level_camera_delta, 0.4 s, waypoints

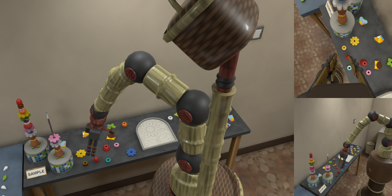R -294 1166 990, -25 97 2, 6 0 100, 43. Base. Camera 2047, -1 64 77, 100 1 0

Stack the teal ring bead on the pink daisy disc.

R570586531501448494500 B500500500
